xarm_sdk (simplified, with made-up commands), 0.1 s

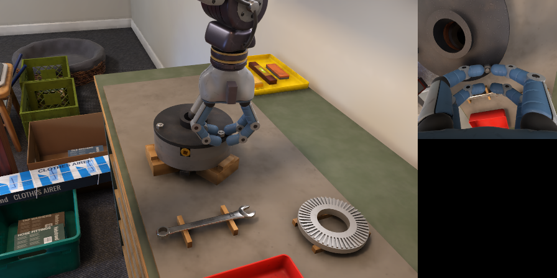R 852 133 103, -1 0 -100, 97 -23 -1, 10, tips 18 -12 131, 18 14 131, -18 12 131, -18 -12 131. Base. Camera 617 -377 483, 31 77 -56, 94 -35 4
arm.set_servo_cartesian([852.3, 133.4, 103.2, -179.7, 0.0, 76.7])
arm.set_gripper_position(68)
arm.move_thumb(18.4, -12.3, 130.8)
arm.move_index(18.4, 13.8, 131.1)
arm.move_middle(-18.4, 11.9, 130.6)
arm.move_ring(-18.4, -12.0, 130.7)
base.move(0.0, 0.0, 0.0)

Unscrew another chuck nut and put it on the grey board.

arm.set_servo_cartesian([847.6, 135.4, 103.2, -179.7, 0.0, 60.7])
arm.set_gripper_position(7)
arm.move_thumb(18.4, -7.3, 130.8)
arm.move_index(18.4, 7.8, 131.1)
arm.move_middle(-18.4, 6.9, 130.6)
arm.move_ring(-18.4, -7.0, 130.7)
